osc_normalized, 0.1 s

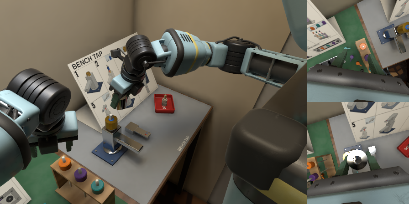R 528 -56 206, 34 8 -94, 22 -97 0, 48. L 454 202 234, 32 -4 -95, -39 -92 -9, 62. Base. Camera 79 288 654, 52 -59 -62, -70 -71 9

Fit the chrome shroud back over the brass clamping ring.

[-0.016, 0.078, -0.006, 0.000, 0.000, 0.000, 0.29, 0.000, 0.000, 0.000, 0.000, 0.000, 0.000, -0.13, 0.000, 0.000, 0.000]
